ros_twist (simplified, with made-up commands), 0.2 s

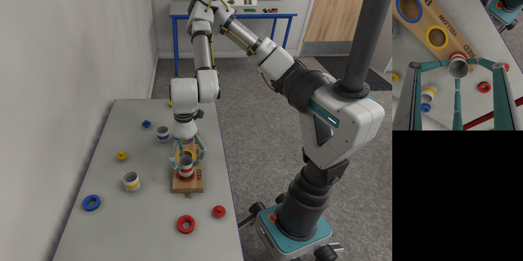R 493 -161 96, 0 -1 -100, 0 100 -1, 46, tips 0 -28 199, 26 15 199, -26 15 199. Base. Camera 667 403 745, -27 -71 -65, -94 35 0

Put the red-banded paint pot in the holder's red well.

twist: {linear: {x: -0.001, y: 0.000, z: -0.004}, angular: {x: 0.00, y: 0.00, z: 0.00}}
gripper: {position: 0.031}
thumb: {thumb_x: 0.000, thumb_y: 0.000, thumb_z: 0.000}
index: {index_x: 0.000, index_y: 0.000, index_z: 0.000}
middle: {middle_x: 0.000, middle_y: 0.000, middle_z: 0.000}
cmd_vel: {linear: {x: 0.000, y: 0.000}, angular: {z: 0.00}}
